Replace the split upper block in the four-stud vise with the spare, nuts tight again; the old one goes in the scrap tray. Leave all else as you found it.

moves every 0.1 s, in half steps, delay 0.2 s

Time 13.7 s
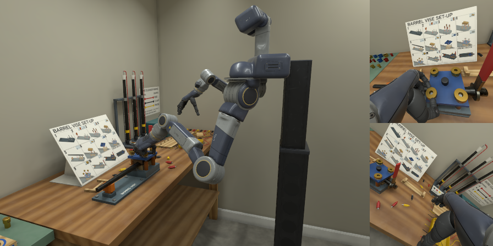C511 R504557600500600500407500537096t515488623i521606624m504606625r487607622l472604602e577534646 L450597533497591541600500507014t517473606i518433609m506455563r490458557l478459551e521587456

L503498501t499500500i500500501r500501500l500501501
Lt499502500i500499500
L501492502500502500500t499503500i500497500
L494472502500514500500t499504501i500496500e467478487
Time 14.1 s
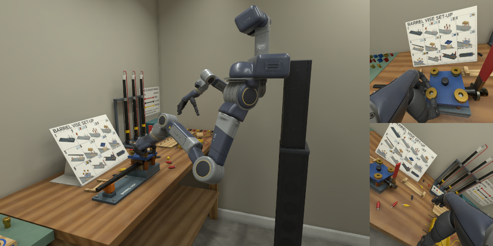C511 R504558600500600500407500537096t515488623i521606624m504606625r487607622l472604602e577534646 L450597533497591541600500507015t517474607i517433609m506455563r490458556l478459551e520587457

L485456505500530500500t499507500i499491499m500501503r500501502l501500502
L465466509499550498500i499493499m500500506r500503503l501500503
L448486516499566498500m500500506r500501506l501501503
L439496519500572500500m500500506l501501505
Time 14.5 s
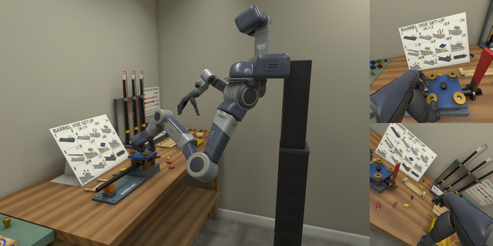C511 R504557600500600500407500537096t515488623i521606624m504606625r487607622l472604602e577534646 L448591534504591540600500491025t516480607i517425608m506456565r490459557l478460552e514583454

L440500521503570501500m500501505r500501503
L453514519503556503500m500501504r500500502l500500504
L470528511503538501500r500500502l500500502
L487532504503522501500r500500502
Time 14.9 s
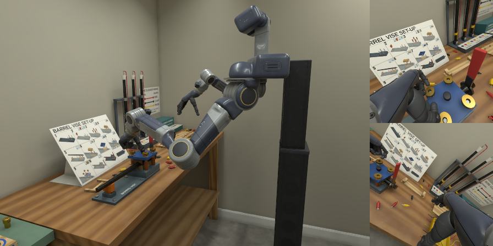C511 R503558600500600500407500537096t515488623i521606624m504606625r487607622l472604602e577534646 L436591539524591533582499442028t516482607i516423608m506457572r490460563l479461558e499570453

L498526501501510502500r500500502
L503516497m500500501
L503506497500500500500
hold
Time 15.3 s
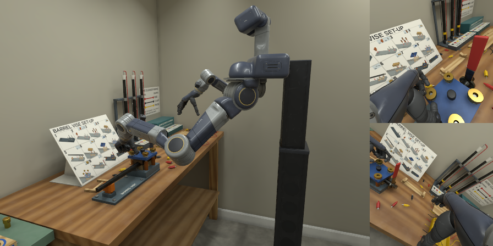C511 R504557600500600500407500537096t515488623i521606624m504606625r487607622l472604602e577534646 L433597540528591529572500431028t516482607i516423608m506457574r490460565l479461559e495567457

hold
Lm500499500
hold
L502500499
Lm500500501
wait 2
Lt501495500i501505500
hold
Li501505500
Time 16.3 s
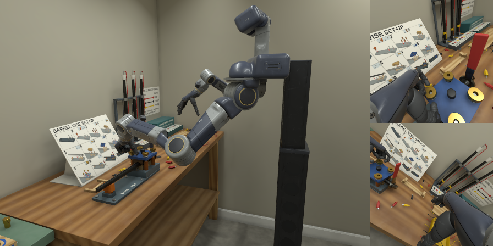C511 R504557600500600500407500537096t515488623i521606624m504606625r487607622l472604602e577534646 L433598539528591529572500431028t516482607i516423608m506456574r490460566l479461559e496568457

Li500505500
Li500505500
Lt500501500i500505500
Lt500499499i501502499
